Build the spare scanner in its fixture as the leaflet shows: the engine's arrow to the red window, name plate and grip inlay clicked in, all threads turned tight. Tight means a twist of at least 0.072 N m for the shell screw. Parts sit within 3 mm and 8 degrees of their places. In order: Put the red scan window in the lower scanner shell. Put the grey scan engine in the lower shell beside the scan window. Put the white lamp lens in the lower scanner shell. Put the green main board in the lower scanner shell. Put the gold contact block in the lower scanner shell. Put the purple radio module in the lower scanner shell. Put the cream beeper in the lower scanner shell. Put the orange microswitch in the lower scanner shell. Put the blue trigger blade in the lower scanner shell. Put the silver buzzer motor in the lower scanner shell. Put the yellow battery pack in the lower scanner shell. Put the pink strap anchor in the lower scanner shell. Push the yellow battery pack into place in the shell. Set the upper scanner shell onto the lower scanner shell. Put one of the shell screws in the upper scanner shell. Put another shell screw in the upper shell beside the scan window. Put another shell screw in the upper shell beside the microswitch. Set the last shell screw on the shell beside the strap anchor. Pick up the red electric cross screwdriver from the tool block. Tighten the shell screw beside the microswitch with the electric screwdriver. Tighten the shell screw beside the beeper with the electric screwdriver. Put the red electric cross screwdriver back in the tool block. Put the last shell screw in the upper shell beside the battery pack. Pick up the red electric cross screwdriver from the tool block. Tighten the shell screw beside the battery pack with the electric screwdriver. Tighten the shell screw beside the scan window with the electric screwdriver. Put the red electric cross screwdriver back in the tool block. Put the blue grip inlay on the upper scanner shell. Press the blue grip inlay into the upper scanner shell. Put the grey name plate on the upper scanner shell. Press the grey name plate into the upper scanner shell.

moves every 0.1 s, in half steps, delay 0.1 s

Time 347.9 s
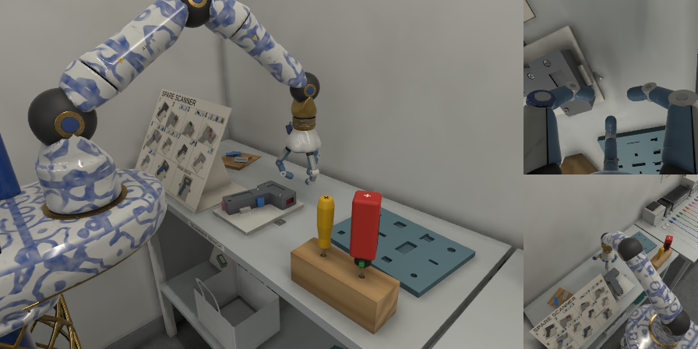C524 R523608474500600500598500482050t500467634i529517634m472517634e463495453

hold
hold
hold
R501498498500488500500t500497504i504502506m495503506
R504494497500474500500t500491511i509505513m490505513
R508490497500458500500t500487511i513508512m486508512
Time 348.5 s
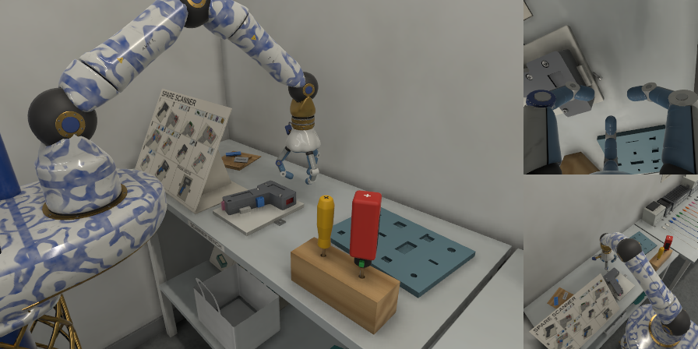C524 R524608474500600500599500486052t500466635i530517635m471517635e463495452

R508490497500448500500t500485508i513507507m487507507
R509492496499442497500t500490503
R508496497499440497500
R507500499500442500500t500497500
R508502497500442500500
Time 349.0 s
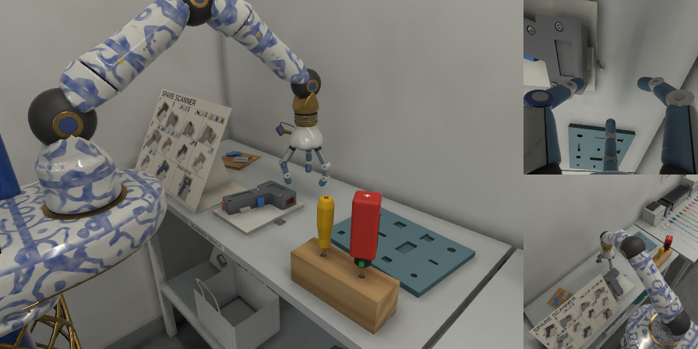C524 R526606473501600500594499534088t500449647i545526647m455526647e465494448

R506506496500442500500
R504508497500442500500
R504512497498442499500
R504514497498442499500
R504514500500442500500
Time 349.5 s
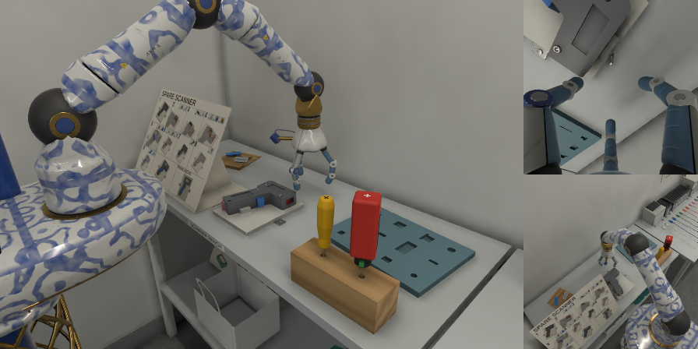C524 R527608472501600499561500579089t500448647i546526647m454526647e469496444

R504516500500442500500
R504516497501442498500
R503514499501442498500
R503514499500446500500
R503514499498450499500
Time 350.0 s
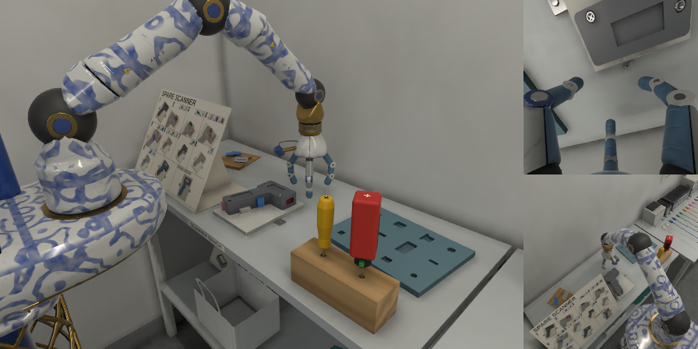C524 R528612472501600499510501599089t500448647i546526647m454526647e473499440

R503510499498462499500
R501506498500476500500
R500502500500488500500
hold
R500500500
